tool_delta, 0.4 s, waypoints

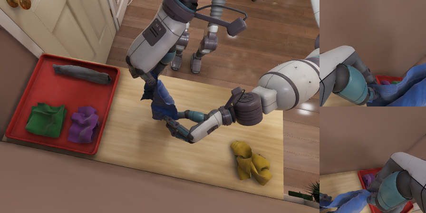R -7 414 209, 0 100 1, -84 1 -54, 0, tips 21 51 153, 31 65 156, 6 58 153. L 52 588 136, -85 36 38, 40 -1 92, 0, tips 20 -49 154, 30 -62 155, 4 -59 154. Base. Camera 765, 3 96 29, 100 -3 0

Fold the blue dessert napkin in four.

R494514507500501480500t504535484i497473487m501492495 L501509477501485499500t506464483i498524488m503509495 B500500500
